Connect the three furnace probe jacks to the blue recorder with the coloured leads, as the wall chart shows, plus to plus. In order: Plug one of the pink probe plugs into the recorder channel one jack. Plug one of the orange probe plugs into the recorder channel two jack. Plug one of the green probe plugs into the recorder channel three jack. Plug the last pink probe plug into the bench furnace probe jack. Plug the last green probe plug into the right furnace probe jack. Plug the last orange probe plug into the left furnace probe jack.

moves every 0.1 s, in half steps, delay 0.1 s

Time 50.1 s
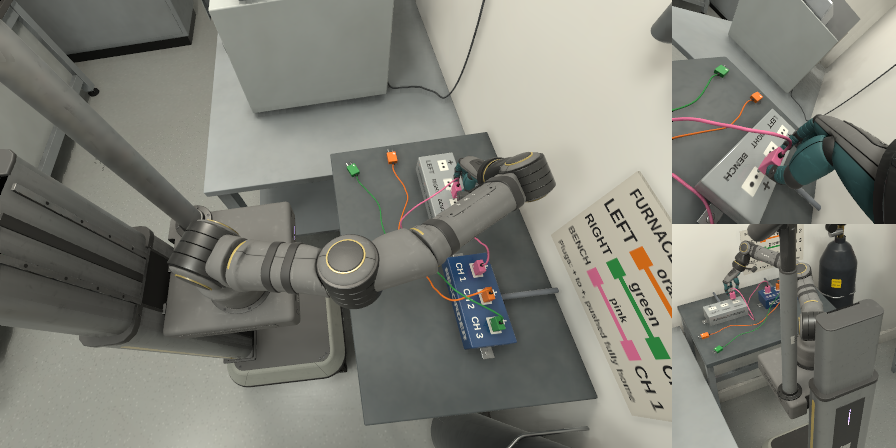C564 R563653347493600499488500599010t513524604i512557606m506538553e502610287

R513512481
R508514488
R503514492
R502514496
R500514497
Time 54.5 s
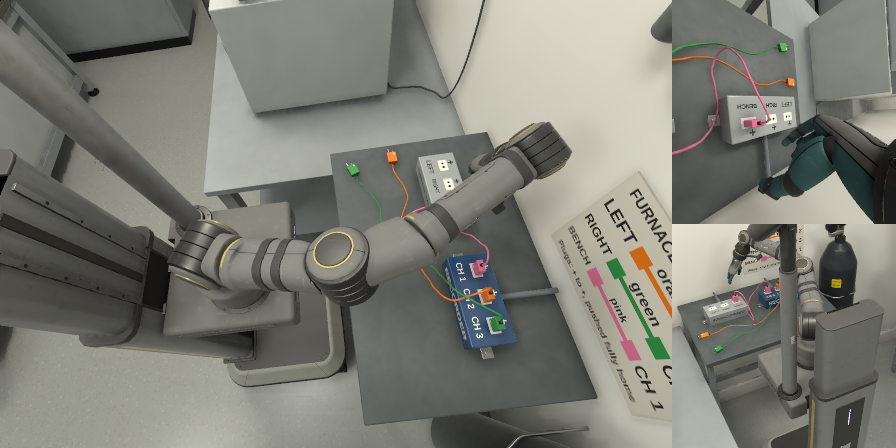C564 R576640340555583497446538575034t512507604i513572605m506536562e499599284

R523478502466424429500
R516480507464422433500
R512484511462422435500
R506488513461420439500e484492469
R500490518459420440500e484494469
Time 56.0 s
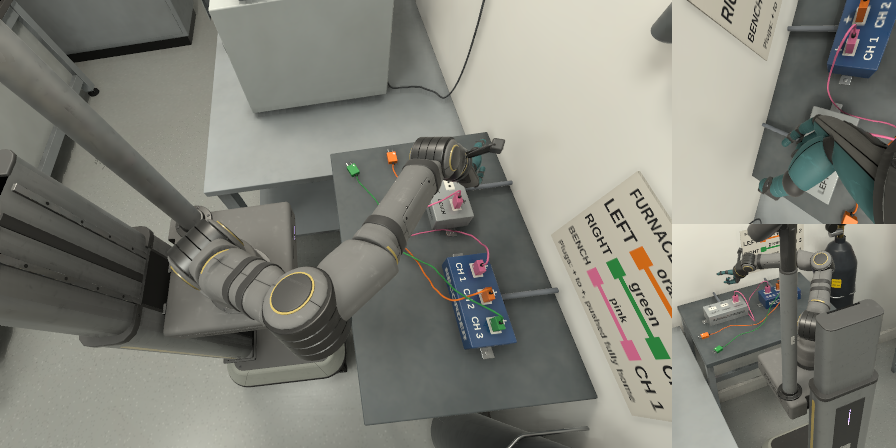C564 R569637356553526581525586456034t512507604i513572605m506536562e489593269

R412542542460414447500
R402546539461414449500
R392550537463412448500e487502479
R384554534467412446500
R376556533469412445500
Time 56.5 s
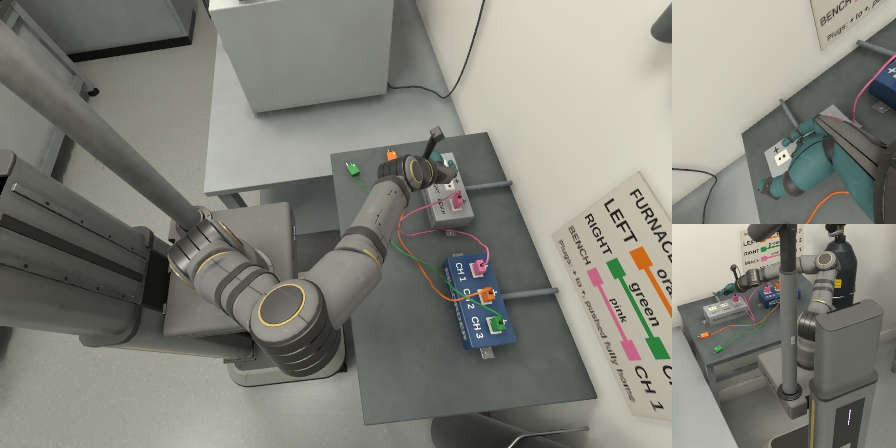C564 R548647365509541591580551469034t512507604i513572605m506536562e486593264

R367560532474412446500
R360562530479412444500
R359564526483416446500e504556470
R371564521488426452500e508572469
R388564520493440461500e512578477
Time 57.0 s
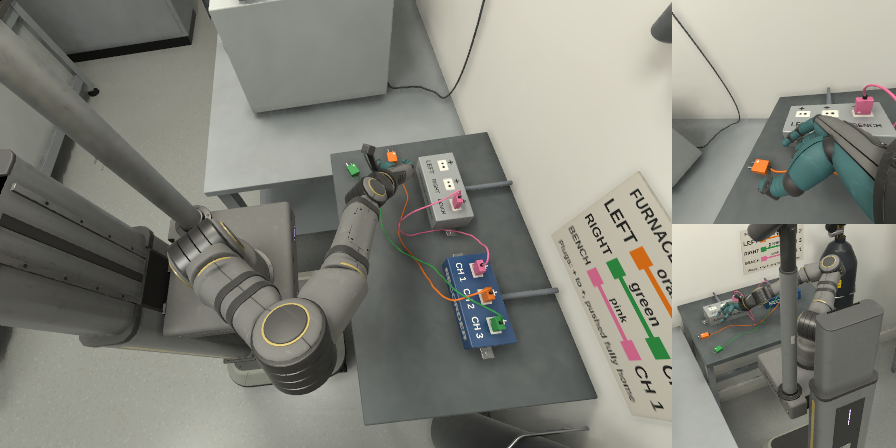C564 R521659371477558578597515517034t512507604i513572605m506536562e486601259

R416560516498458473500e514574485
R441554514500472484500e513566494
R465538509e510544499
R483520504500492497500
hold
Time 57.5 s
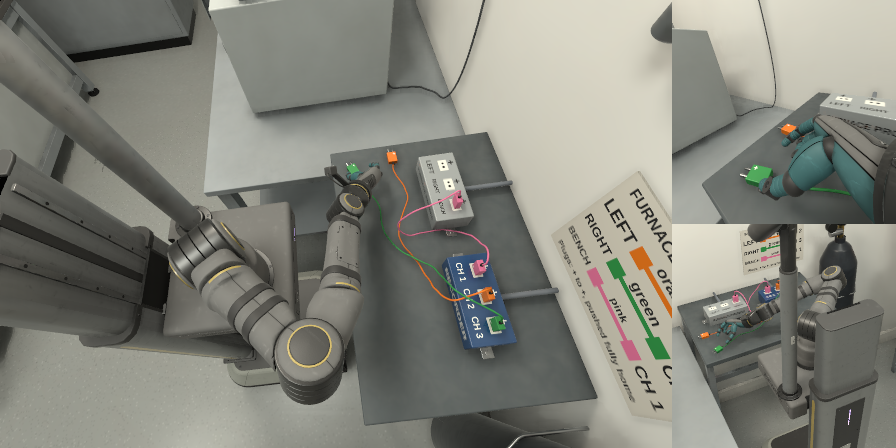C564 R507670374469564570591500541034t512507604i513572605m506536562e488613257

hold
hold
hold
R498512510500498500500t500505500i500495500
R494524521500494500500
R491536529t500505500i500495500
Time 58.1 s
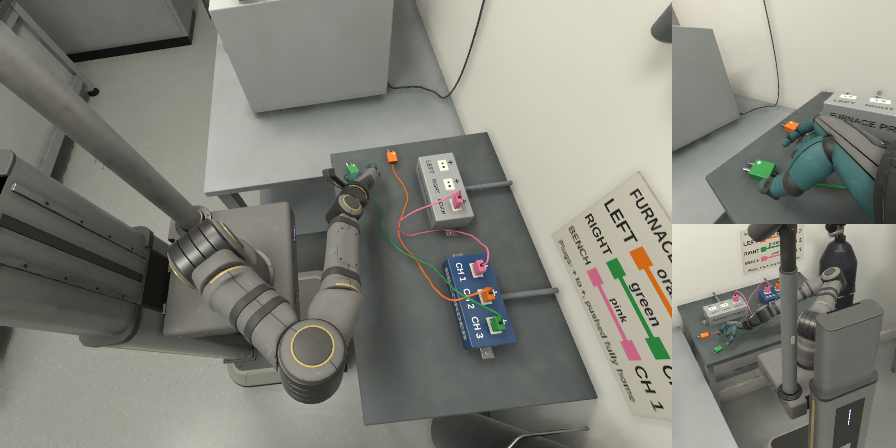C564 R506671374468564570591500542031t513509604i513569605m506536562e489614258

R491538529500494500500t500504500i500495500
R493532522t500504500i500495500
R493524514t500504500i500495500
Rt500504500i500495500
Rt500504500i500495500
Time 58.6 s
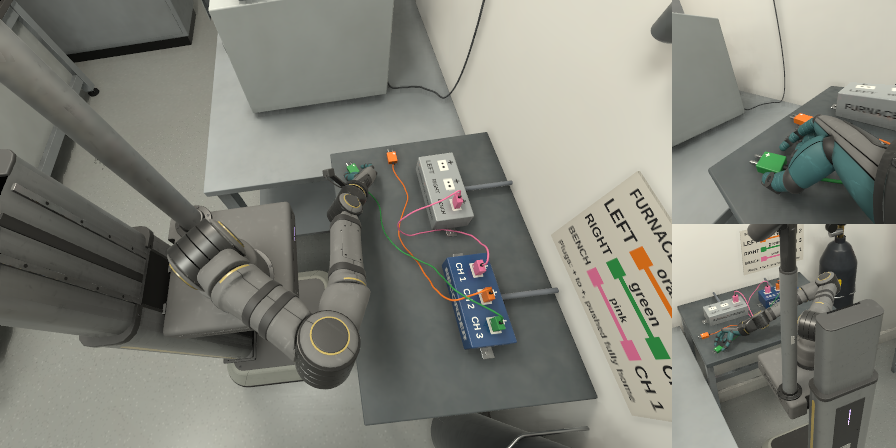C564 R504677379466564569589500545022t513515604i513563605m506536562e492620261

Rt500504500i500495500
Rt500504500i500495500
Rt500504500i500495500
Rt500504500i500494500
Rt500501500i500498500
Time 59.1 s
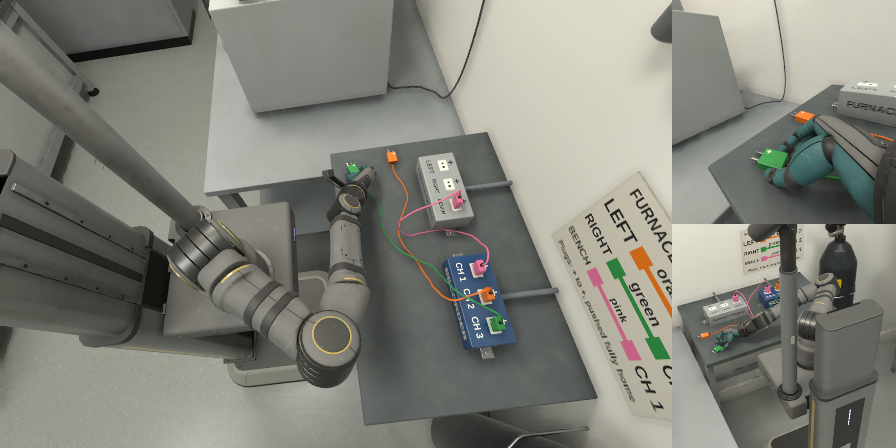C564 R504678379466564569589500545013t513520605i513556606m506536562e492621261

Rt500505499i501494498
R502490499t501510498i502491497m500500497
R504470499t501511497i502490497
R510444494497498497500t501513497i502489497
R522420486495494491500i501489497m500500497
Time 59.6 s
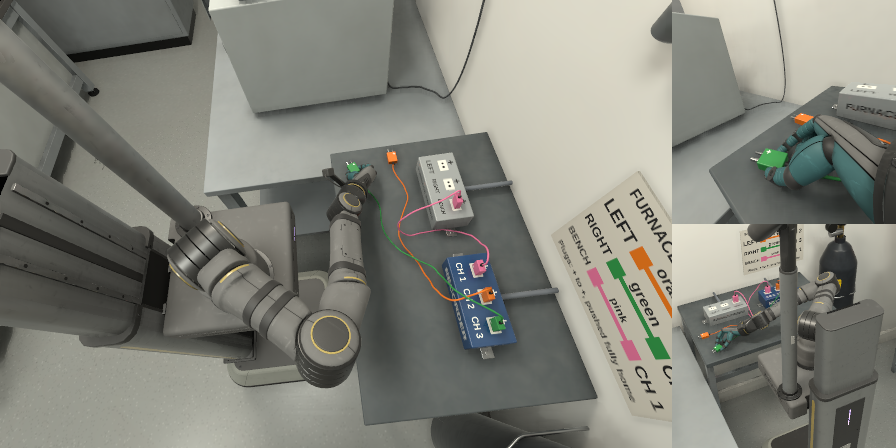C564 R504676379466564569589500545011t513521604i513554605m506536559e492620261

R537408479488484476500
R549410474476472457500t501511497m500500497
R555420472466462439500
R557436472460454429500m500500497
R559448470457450426500
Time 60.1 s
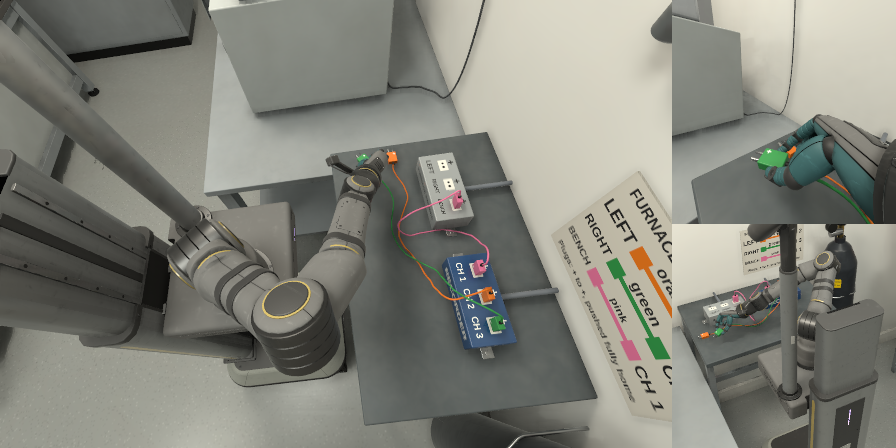C564 R513660374474580555580487558011t513522604i513554605m506536556e486592266

R563458469456450424500
R568466468455450423500m500501499
R569474467456450422500
R572480467456450422500
R575486467458450423500
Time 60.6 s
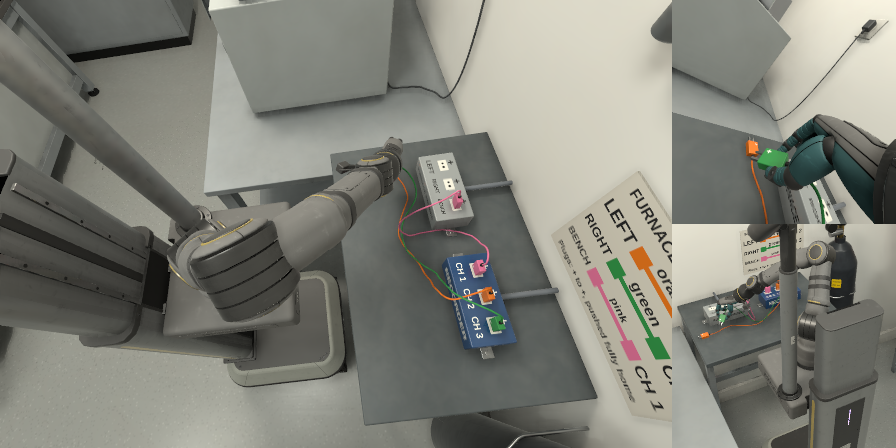C564 R526654367508597524544475586011t513522604i513554605m506537553e477573277

R575492470456450424500
R576498472456452424500
R579502472460454429500
R584506475465460438500
R585508480474470451500
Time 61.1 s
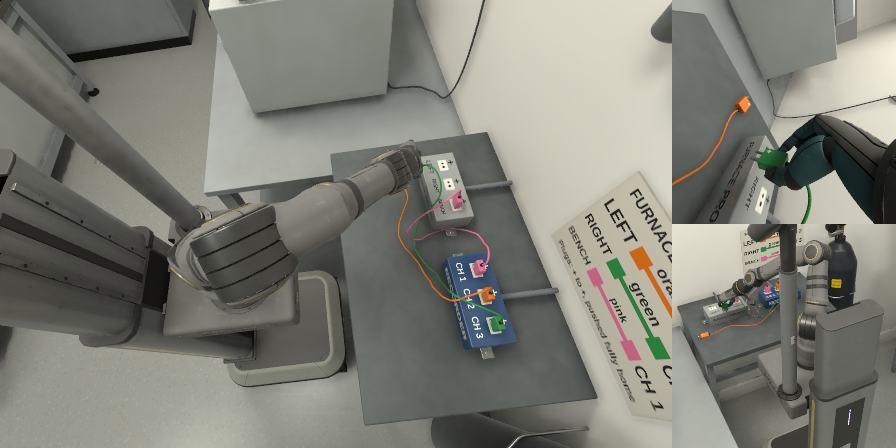C564 R542653361551586506503491600011t513522604i513554605m506537553e476572281

R579510488482482470500
R560508493
R537506497
hold
hold
